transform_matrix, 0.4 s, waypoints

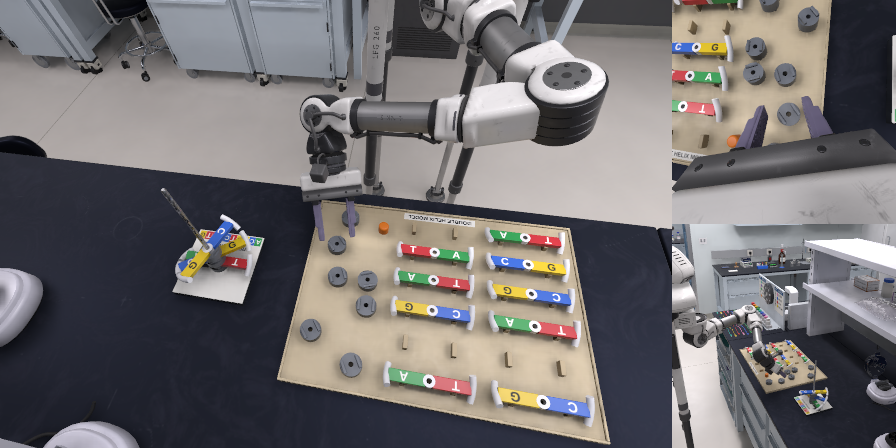R 659 -173 70, 62 17 -77, 28 -96 1, 49. Base. Camera 1009 -79 668, -52 -14 -84, -17 98 -6
matrix: 0.734 0.276 0.620 0.659 0.219 -0.961 0.169 -0.173 0.643 0.012 -0.766 0.070; gripper: 0.049
base: 0.000 0.000 0.000

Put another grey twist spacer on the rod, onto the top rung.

matrix: 0.734 0.276 0.620 0.661 0.219 -0.961 0.168 -0.175 0.643 0.012 -0.766 0.031
